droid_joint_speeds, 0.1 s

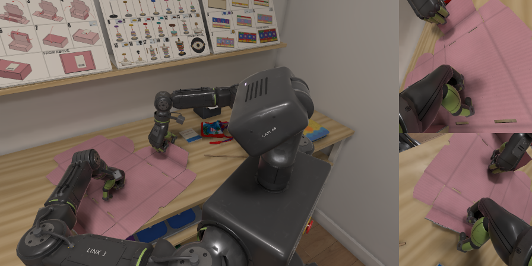R joints 95 37 -98 81 100 -79 -40, 516 -204 805, -5 -48 -88, 11 87 -48, 13, tips 15 13 108, 20 37 69, 6 44 74, -10 41 66, -21 39 60. L joints 81 26 -87 75 95 -63 -31, 538 59 744, -3 18 -98, -22 96 18, 8, tips 16 -17 107, 20 -37 68, 6 -44 74, -10 -40 66, -22 -39 60. Torso joints 263. Base. Camera -79 387 1466, 49 -66 -57, -80 -61 2

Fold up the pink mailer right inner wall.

[0.00, -0.20, 0.03, -0.06, -0.02, -0.04, 0.14, 0.91, 0.000, 0.000, 0.000, 0.000, 0.000, 0.000, 0.000, 0.000, 0.000, 0.000, 0.000, 0.000, 0.000, 0.000, 0.000, 0.00, 0.00, 0.00, 0.00, 0.00, 0.00, 0.00, 0.91, 0.000, 0.000, 0.000, 0.000, 0.000, 0.000, 0.000, 0.000, 0.000, 0.000, 0.000, 0.000, 0.000, 0.000, 0.000, 0.000, 0.000, 0.000, 0.00]
